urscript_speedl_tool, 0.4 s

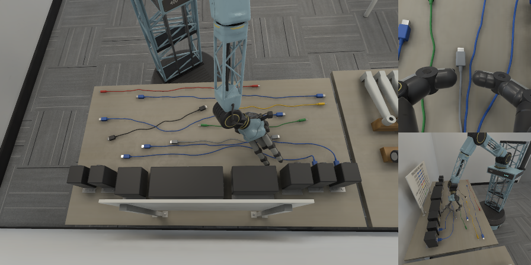R 233 925 359, 67 74 -2, 7 -8 -99, 19, tips 0 -22 158, 30 125 157, 0 20 160, -30 125 157. Base. Camera 976, -7 92 38, 100 7 0

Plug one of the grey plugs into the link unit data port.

speedl(in_tool([-0.016, -0.007, 0.086, -0.05, -0.01, 0.06]), a=5)
rq_move(223)
set_thumb([0.000, 0.000, 0.000])
set_index([0.000, 0.000, 0.000])
set_middle([0.000, 0.000, 0.000])
set_ring([0.000, 0.000, 0.000])
set_base([0.000, 0.000, 0.000])
